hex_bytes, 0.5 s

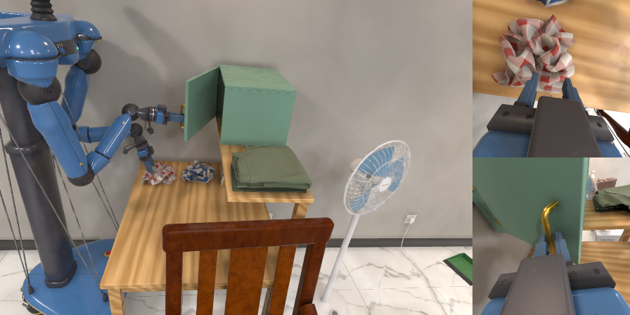R -195 503 1273, 93 14 34, 34 0 -94, 18. L -377 849 1382, 31 95 3, 11 0 -99, 50. Base. Camera 932, 5 47 88, 99 -10 0

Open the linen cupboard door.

80780B7DF8298017FDBF0800800800800800800781800800800
